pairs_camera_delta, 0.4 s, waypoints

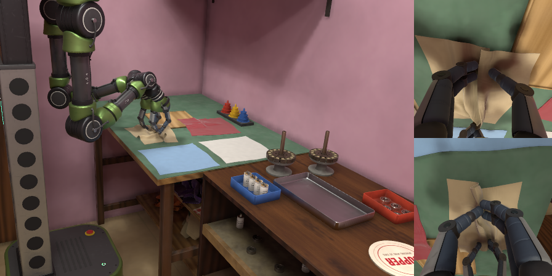R -210 -37 1778, -6 94 35, -88 12 -47, 0, tips 0 -8 144, 12 3 146, -12 4 146. L -275 -58 1911, -6 94 35, 88 -11 47, 18, tips 0 18 146, 12 -17 146, -12 -17 147. Base. Camera 1445, 6 -94 -35

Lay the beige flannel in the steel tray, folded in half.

R: thumb thumb_x=+0 thumb_y=+18 thumb_z=-10 index index_x=+0 index_y=-14 index_z=-7 middle middle_x=+0 middle_y=-15 middle_z=-7 | L: position x=-1 y=+4 z=+2 thumb thumb_x=+0 thumb_y=+0 thumb_z=+0 index index_x=+0 index_y=+0 index_z=+0 middle middle_x=+0 middle_y=+0 middle_z=+0 | base forward=+0 left=+0 turn_left=+0.0
